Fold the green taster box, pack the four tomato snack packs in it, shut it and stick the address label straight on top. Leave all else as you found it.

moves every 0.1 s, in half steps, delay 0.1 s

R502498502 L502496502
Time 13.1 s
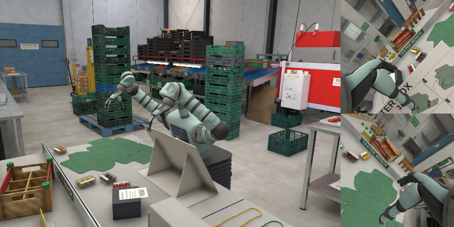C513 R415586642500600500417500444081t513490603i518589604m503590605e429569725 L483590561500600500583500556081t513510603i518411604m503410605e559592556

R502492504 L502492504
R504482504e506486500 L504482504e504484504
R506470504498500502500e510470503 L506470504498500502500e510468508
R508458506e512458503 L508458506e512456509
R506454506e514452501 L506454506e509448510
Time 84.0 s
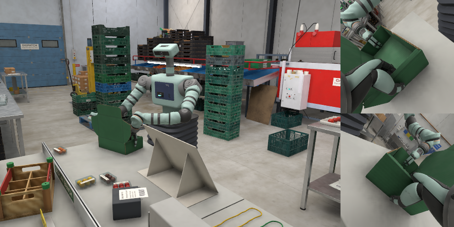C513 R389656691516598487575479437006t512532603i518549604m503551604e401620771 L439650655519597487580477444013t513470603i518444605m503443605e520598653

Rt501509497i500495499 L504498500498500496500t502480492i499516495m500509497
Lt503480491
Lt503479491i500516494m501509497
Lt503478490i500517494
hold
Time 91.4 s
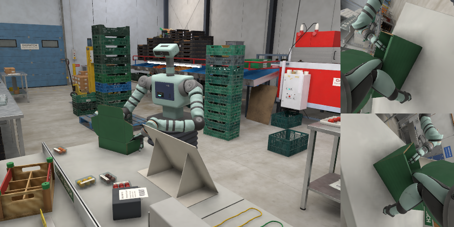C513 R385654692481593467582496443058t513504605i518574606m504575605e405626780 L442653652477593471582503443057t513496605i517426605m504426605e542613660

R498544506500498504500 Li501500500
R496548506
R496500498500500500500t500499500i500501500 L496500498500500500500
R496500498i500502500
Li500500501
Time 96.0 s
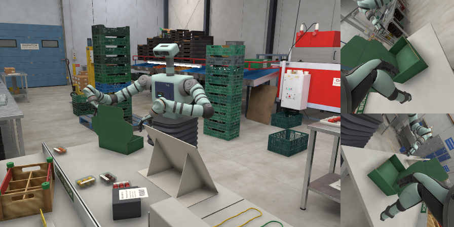C513 R366613707491599487580500440077t512494605i518585605m504584605e379597784 L463622652497599490597501476058t513496605i518425605m504426605e559589649

R425440552500506502500 L567478483506468498500
R427442554498508502500 L569484483506468498500
R429444556498508502500e485456515 L569488481506468498500
R431446561498508502500 L571494482504468498500
R431450565498508504500 L571500482504470498500
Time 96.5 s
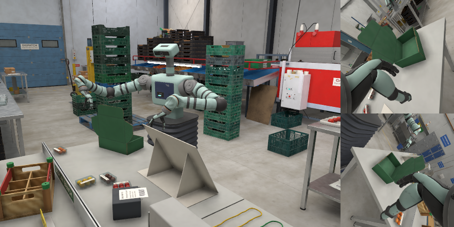C513 R344597722489598486576499435077t512494605i518585605m504584605e373583791 L482618647500600495600501507058t513496605i518425605m504426605e579577655

R432454569500510504500 L573502480506468498500
R436456573500512504500 L569502481506470498500
R438460577498512504500 L543502490502482498500
R442464581498512504500
R446470585498512504500 L500498500500500500500
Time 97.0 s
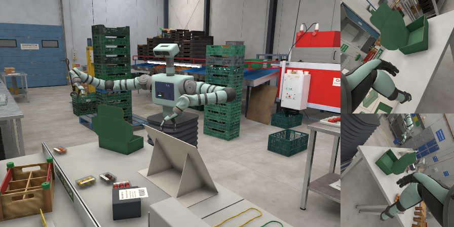C513 R326586743485598485568499427077t512494605i518585605m504584605e371570797 L496619644501600499596499527058t513496605i518425605m504426605e590566662

R449474590498512504500 L500498500
R455478594500514506500
R461484598500516506500
R469488603498516506500
R475494605498516506500
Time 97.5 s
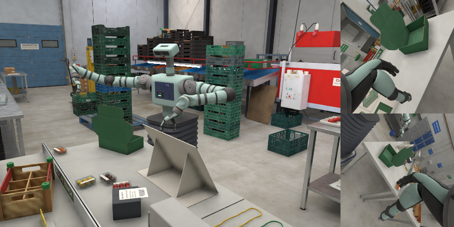C513 R312581769479596484558499418077t512494605i518585605m504584605e372562806 L496619644501600499596499527058t513496605i518425605m504426605e590566662

R479502605500516506500
R485506597500516504500
R493502558500510502500
R499498518
hold
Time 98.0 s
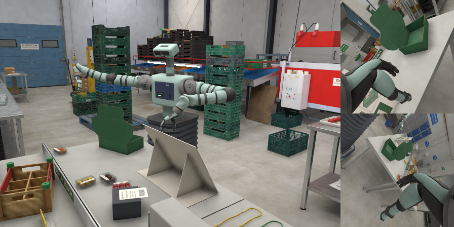C513 R308582788475596485549499413077t512494605i518585605m504584605e374559812 L495619644501600499596499527058t513496605i518425605m504426605e590567661

hold
hold
hold
R504496502 L504496502e498504500
R506496502 L504496502e504508502
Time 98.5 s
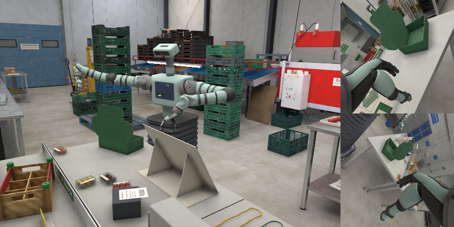C513 R308582788475596486549500413077t512495605i518585605m504584605e374559812 L496619644501600499596499527058t513496605i518425605m504426605e590567662

L504496502e498502500
hold
hold
hold
B501502503
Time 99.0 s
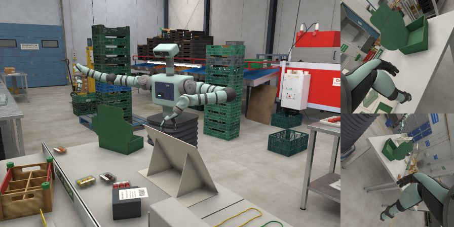C513 R308582788475596486549500413077t512495605i518585605m504584605e374560813 L496619644501600499596499527058t513496605i518425605m504426605e590567662

B505509513
B510518526
B515526539
B519534550
B522541559
